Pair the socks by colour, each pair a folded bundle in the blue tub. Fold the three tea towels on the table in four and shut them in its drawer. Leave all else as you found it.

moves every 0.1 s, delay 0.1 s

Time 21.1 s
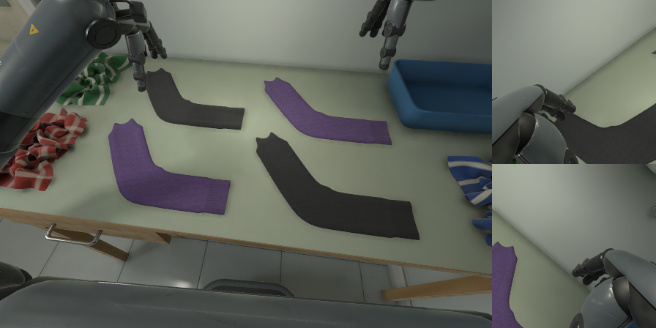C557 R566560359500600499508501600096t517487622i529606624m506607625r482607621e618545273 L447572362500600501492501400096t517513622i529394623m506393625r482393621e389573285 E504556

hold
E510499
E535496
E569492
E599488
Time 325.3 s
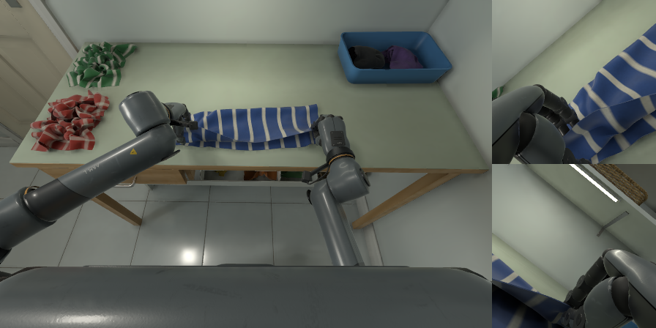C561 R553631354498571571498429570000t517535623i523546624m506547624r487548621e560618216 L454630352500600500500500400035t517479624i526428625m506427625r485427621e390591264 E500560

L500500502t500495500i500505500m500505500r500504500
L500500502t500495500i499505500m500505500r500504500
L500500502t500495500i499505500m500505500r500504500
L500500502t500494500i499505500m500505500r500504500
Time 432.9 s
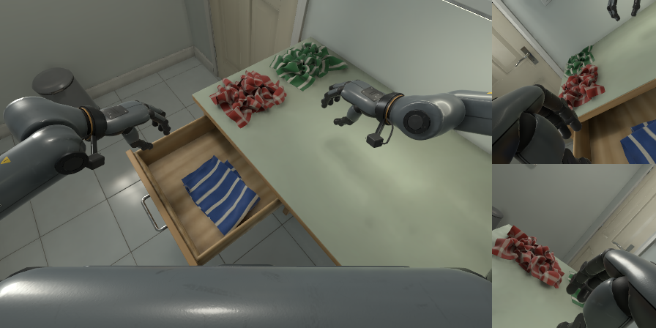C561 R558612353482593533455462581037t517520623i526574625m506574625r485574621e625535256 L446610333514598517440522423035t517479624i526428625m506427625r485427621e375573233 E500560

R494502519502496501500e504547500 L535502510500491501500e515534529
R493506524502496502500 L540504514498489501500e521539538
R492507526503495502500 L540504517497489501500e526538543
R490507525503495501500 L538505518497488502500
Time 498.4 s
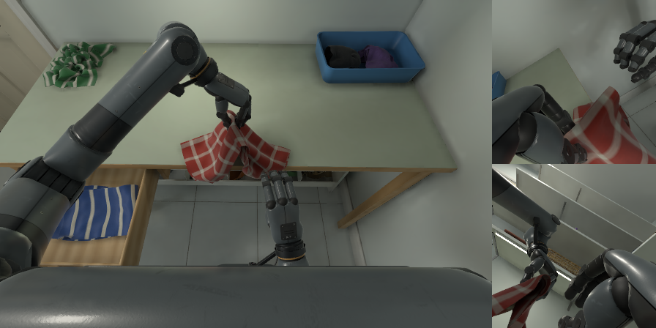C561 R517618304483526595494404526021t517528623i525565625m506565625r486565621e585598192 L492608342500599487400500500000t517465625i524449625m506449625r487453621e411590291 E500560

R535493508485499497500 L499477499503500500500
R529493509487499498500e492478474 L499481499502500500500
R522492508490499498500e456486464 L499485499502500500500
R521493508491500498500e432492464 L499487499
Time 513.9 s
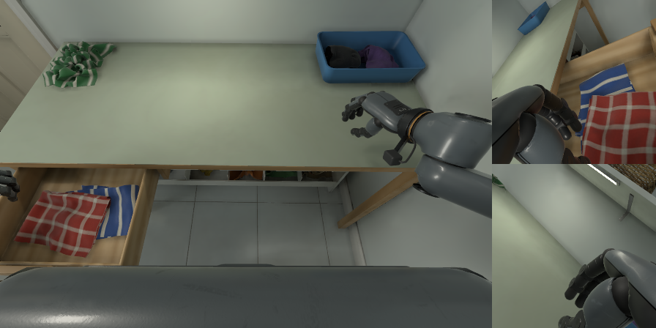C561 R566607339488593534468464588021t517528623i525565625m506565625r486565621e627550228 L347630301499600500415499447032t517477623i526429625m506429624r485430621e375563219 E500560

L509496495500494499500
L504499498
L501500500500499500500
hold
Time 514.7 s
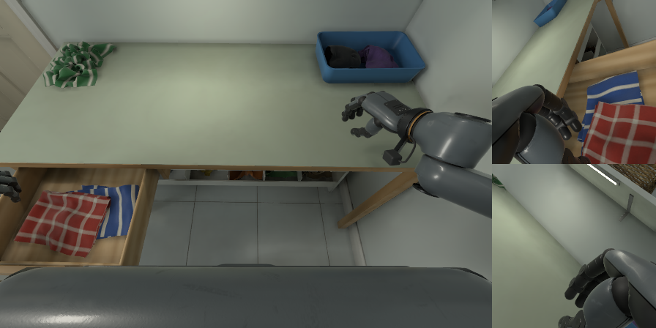C560 R566607340488593534468464588027t517525624i525568625m506569625r485569621e627551230 L351628302501600500421501439034t517478623i526428625m506427624r485427621e375562217 E500560

R496500516t500495500 L514488539501497499500
R496500518502501501500 L517485544502496499500
R496500517 L518485543502496498500
R496500516502501501500 L520486541502496498500e496496522
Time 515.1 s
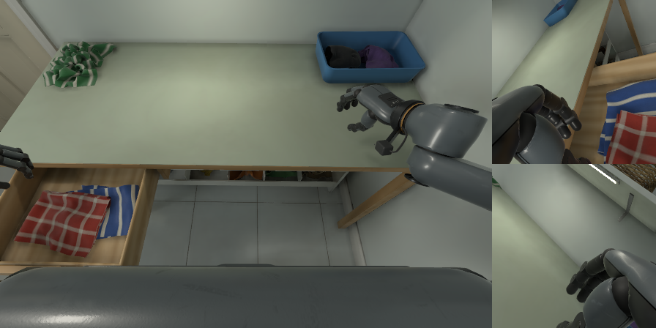C561 R565608346488593536470462588037t517520624i526574625m506574625r485574621e627555236 L357623317502600502424503435035t517479623i526427625m506427624r485427621e373562226 E500560

R496499516 L520487539502496499500e496495523
R496499515501502500500 L522488537502496498500e498497519
R497500515502502500500 L523489534502496498500
R497500514502501501500 L524490530502496498500
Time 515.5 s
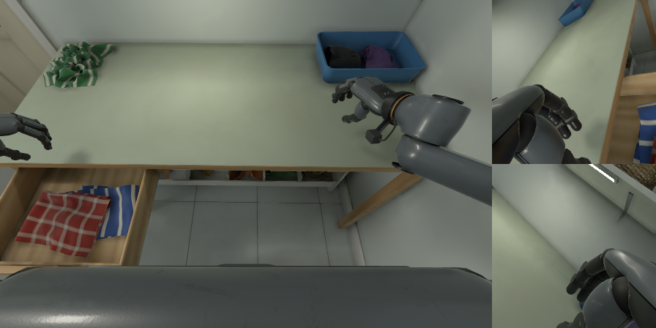C561 R563608353489592538472461588037t517520624i526574625m506574625r485574621e626561242 L367617334505600504428507431035t517479623i526427625m506427624r485427621e372561235 E500560

R497500512502501501500 L525492525502496499500
R497499511 L527494520502497499500
R497500511501501500500 L528495516502497499500
R497500511 L529496514502497499500e499495505
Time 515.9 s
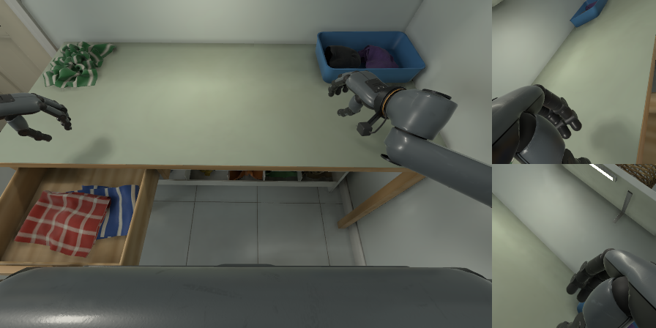C561 R562608359489591540473458587037t517520624i526574625m506574625r485574621e625566246 L378614344507600507432509427035t517479623i526427625m506427624r485427621e372561239 E500560

R498500510501501500500 L530496513
R498499510 L531496512501499500500
R497500510501500501500 L533497512501498499500
R497500510 L534497511
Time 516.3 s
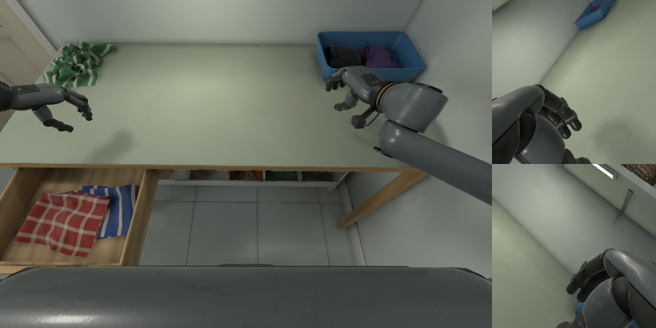C561 R561608364489590541474457587037t517520624i526574625m506574625r485574621e624569250 L392612350507599508434511426035t517479623i526427625m506427624r485427621e372559242 E500560

R497500510501500500500 L534497511500499500500
R498500510 L535497511500499500500
R498501509501501500500 L537497510501498500500
R498501508 L539497509
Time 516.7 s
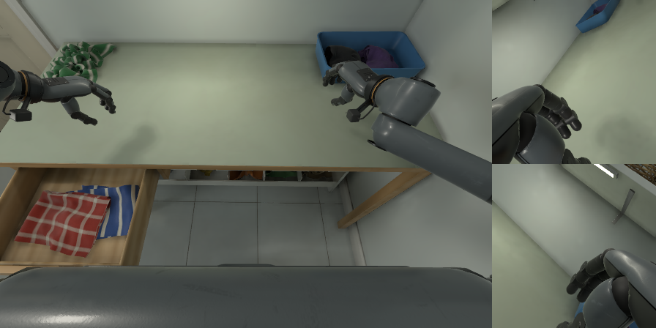C561 R559608368489590542475456586037t517520624i526574625m506574625r485574621e622572253 L409611355507599508436511424035t517479623i526427625m506427624r485427621e372559247 E500560

R498500508501500501500 L540497509501499499500e502502514
R498500509502500501500 L541497510501499499500e504507518
R498501509 L542498509501498500500
R498502508 L544499508
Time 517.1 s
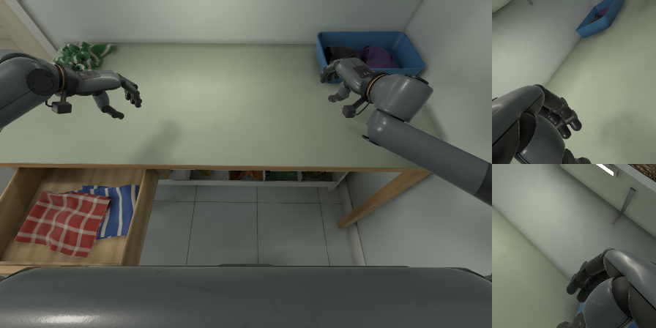C561 R559608372488589544476455586037t517520624i526574625m506574625r485574621e620575256 L425610359508599509437512423035t517479623i526427625m506427624r485427621e374562254 E500560

R498501507501501500500 L544498507
R498501507 L545498507501499499500
R498501506 L547498507501498499500
R499501506 L548498506
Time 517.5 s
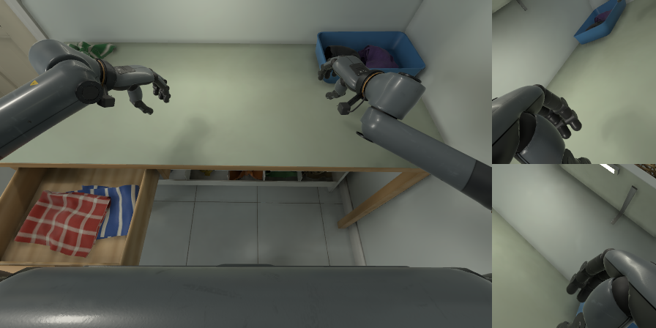C561 R558609375489589545476454585037t517520624i526574625m506574625r485574621e619577258 L444610362508599510439513422035t517479623i526427625m506427624r485427621e379571264 E500560

R499501506501500500500 L549499505501499500500
R499501505 L550499505
R499501504501501501500 L551499505500499500500
R499501504 L552499504500498500500
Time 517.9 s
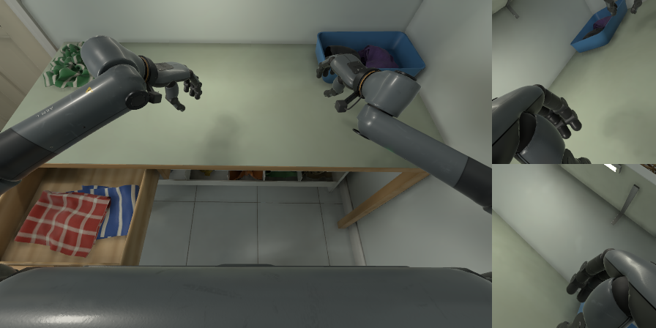C561 R557609377489588546476453585037t517520624i526574625m506574625r485574621e617579260 L466609364508599510440513421035t517479623i526427625m506427624r485427621e389580277 E500560

R499502504 L551499503
R499501502501500500500 L539499502501499499500
R500501501 L524500501
L510500500
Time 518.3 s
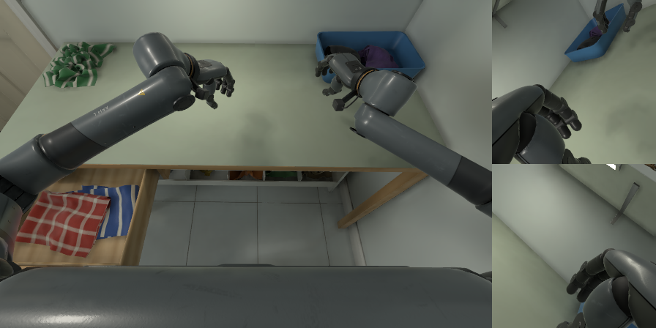C561 R557610379488588547477452585037t517520624i526574625m506574625r485574621e616581260 L485609365508599511442514419035t517479623i526427625m506427624r485427621e399585285 E500560

hold
hold
hold
B501500500
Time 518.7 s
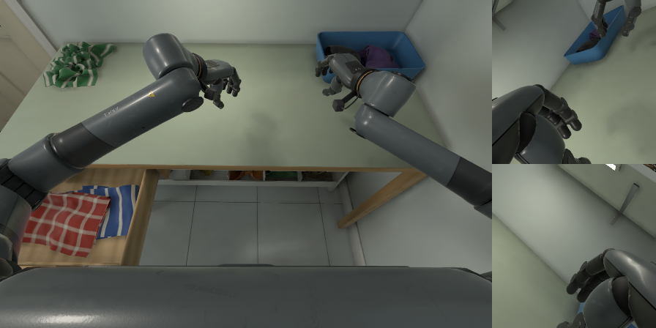C561 R557610379488588547477452585037t517520624i526574625m506574625r485574621e616581260 L486609366508599511442514420035t517479623i526427625m506427624r485427621e400585285 E500560

B510500500
B525500500
L500502503 B538500500
B543500500
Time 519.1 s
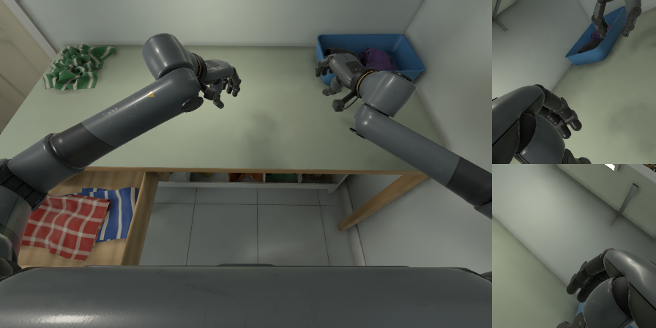C560 R557609380488587547477451584037t517520624i526574625m506574625r485574621e616581265 L486608366509599512442515420035t517479623i526427625m506427624r485427621e400585290 E500560

B538500500
B524500500
B509500502
B505500509
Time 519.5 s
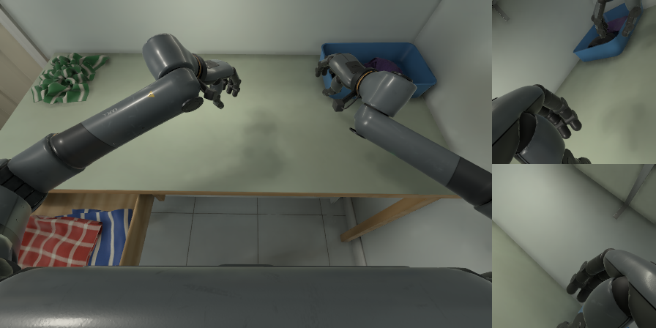C561 R557611378488588546477452585037t517520624i526574625m506574625r485574621e616580258 L486610365509599510442513419035t517479623i526427625m506427624r485427621e400585283 E500560

B509500520
R498500502 B516501532
L498505506 B522501542
R498503504 B528501551
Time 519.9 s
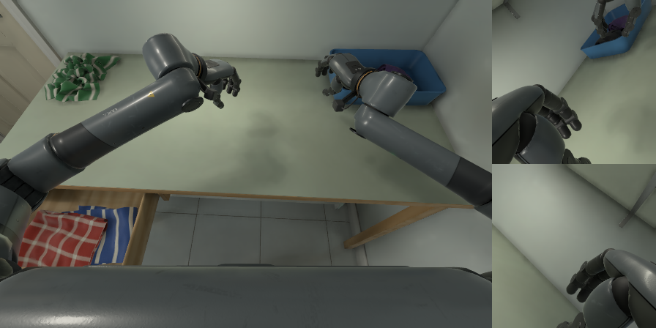C560 R557610379488587547477451584037t517520624i526574625m506574625r485574621e615581265 L486609366508599511442514420035t517479623i526427625m506427624r485427621e398585286 E500560

L498499499 B532502558
B535502566
R498500500 B538503571
R498501502 L499501502500499500500 B541503574
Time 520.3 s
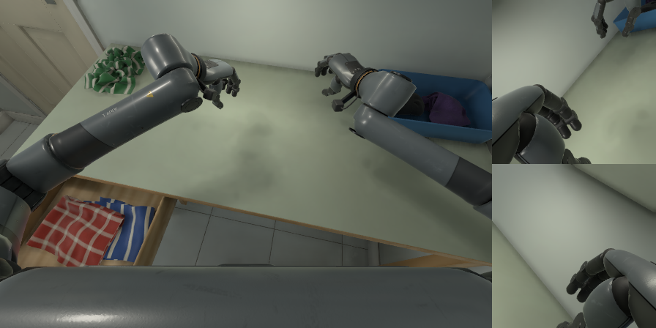C560 R557610379488587547477452585037t517520624i526574625m506574625r485574621e615581267 L486609366508599511442514420035t517479623i526427625m506427624r485427621e397585285 E500560

B543503577
L499501500500500500500 B543503577
B543503578
B541503576
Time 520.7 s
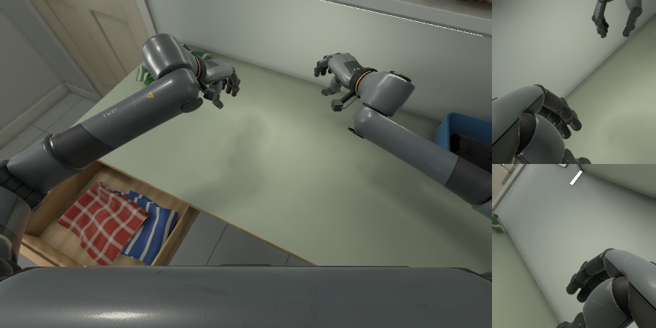C561 R556610379488588547477452585037t517520624i526574625m506574625r485574621e614581266 L486609365508599511443514419035t517479623i526427625m506427624r485427621e397585284 E500560

B539503573
B537503567
B533502559
B529502551
